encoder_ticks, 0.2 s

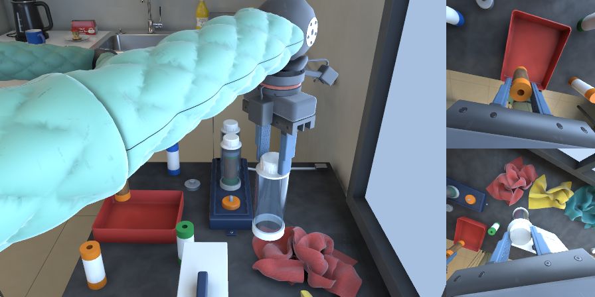R joints 102 35 -94 87 -80 93 -160, 875 -159 1103, 0 0 -100, 52 -86 0, 41. L joints 69 46 -73 131 80 -101 77, 563 123 927, 0 0 -100, -9 -100 0, 38. Torso joints 634. Camera 743 -679 1416, 8 87 -48, 100 -9 0
3213,2451,980,3035,1133,3112,228,41,2837,2569,1221,3542,2958,900,2924,38,634

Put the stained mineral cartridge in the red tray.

3213,2451,980,3035,1133,3112,228,31,2825,2575,1214,3545,2942,908,2921,30,634
